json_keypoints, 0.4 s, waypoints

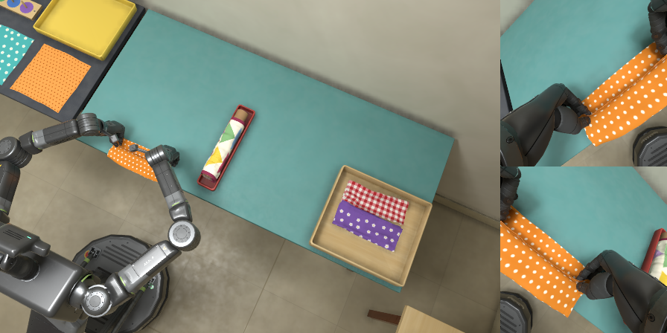R 581 -110 30, -37 4 -93, 92 14 -36, 0, tips 15 39 125, 21 52 126, 4 50 125, -13 50 122, -28 52 109. L 579 104 29, -37 -5 -93, -92 12 36, 0, tips 13 -38 125, 21 -50 125, 4 -51 125, -13 -50 122, -28 -52 110. Base. Camera 302 -620 1626, 25 11 -96, 43 -90 1
{"right": {"points": [625.0, -114.7, 141.0, 571.4, -111.8, 33.2, 589.8, -109.1, 26.0], "thumb": [14.6, 39.2, 124.8], "index": [21.4, 52.0, 125.9], "middle": [4.4, 50.4, 125.3], "ring": [-12.6, 50.1, 121.7], "little": [-27.7, 52.0, 109.4]}, "left": {"points": [624.1, 109.3, 140.5, 570.2, 105.0, 32.8, 588.7, 102.6, 25.6], "thumb": [13.5, -37.9, 124.6], "index": [20.8, -49.6, 125.3], "middle": [4.0, -50.8, 125.1], "ring": [-12.8, -50.4, 121.9], "little": [-27.8, -52.3, 109.6]}, "base": [0.0, 0.0, 0.000]}

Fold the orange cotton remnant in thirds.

{"right": {"points": [620.5, -113.6, 144.4, 576.0, -111.5, 31.9, 604.6, -107.2, 24.7], "thumb": [14.9, 33.0, 124.5], "index": [21.0, 60.3, 125.7], "middle": [4.4, 60.6, 125.2], "ring": [-12.6, 60.8, 121.7], "little": [-27.1, 62.4, 109.4]}, "left": {"points": [619.6, 108.8, 144.2, 574.9, 105.4, 31.9, 604.4, 101.7, 24.4], "thumb": [15.4, -32.8, 124.3], "index": [20.9, -60.5, 124.8], "middle": [4.0, -60.6, 125.1], "ring": [-12.8, -60.9, 121.6], "little": [-27.8, -62.6, 109.4]}, "base": [0.1, -0.2, 0.000]}
